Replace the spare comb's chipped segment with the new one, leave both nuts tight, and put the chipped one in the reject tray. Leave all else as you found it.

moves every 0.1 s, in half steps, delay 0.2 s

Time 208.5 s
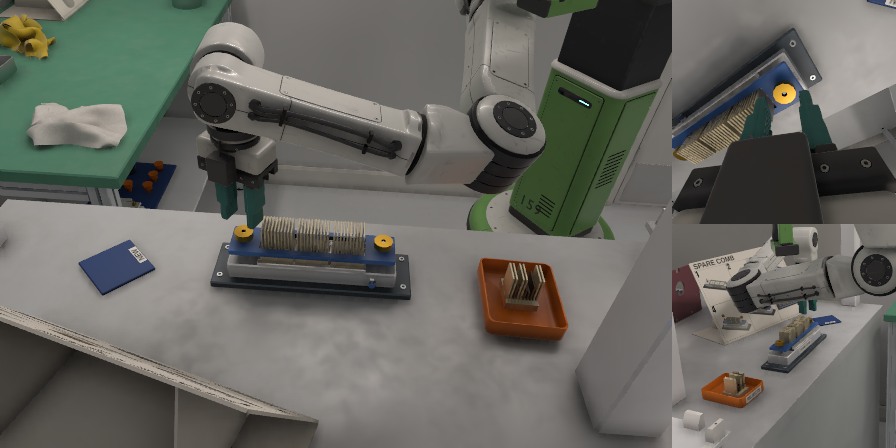C539 R470621402500600500401500513033e550583395

R502498499500384500500e502486496
R500500500500382500500e503494497
R500504500500394500500
R500522503501438502500e501506502
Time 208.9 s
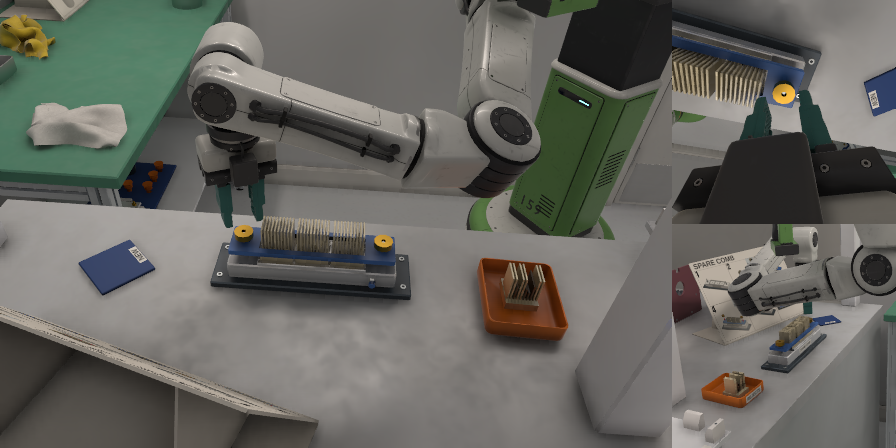C539 R470621402500600500418500443033e550582395

R500534500500478500500e513496497
R502536499e507500499
R500528500e504508502
R500516500
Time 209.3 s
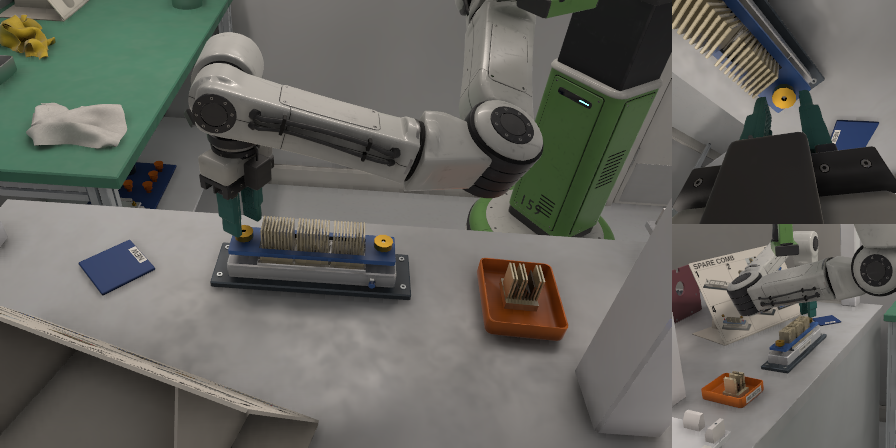C539 R470626402500600500446500416033e551583395

R500504500
hold
hold
R500498500500500500467
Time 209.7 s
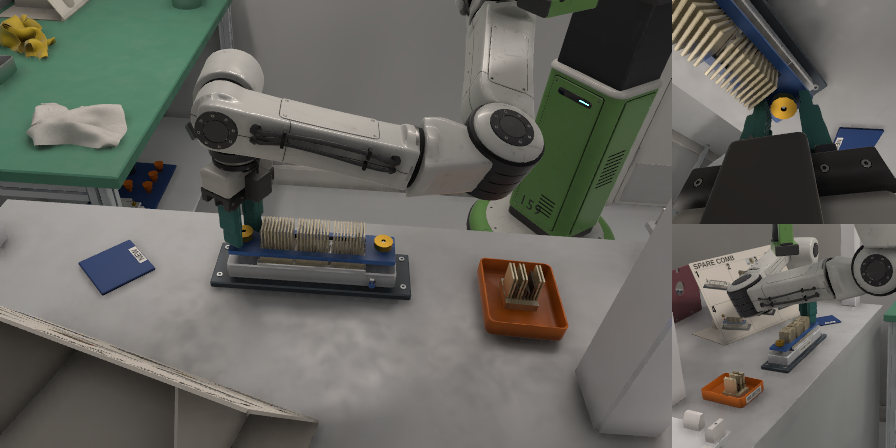C539 R470629402500600500446500416033e551584395

hold
hold
R501500502
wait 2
R500500500500502500500
R500500500500532500500
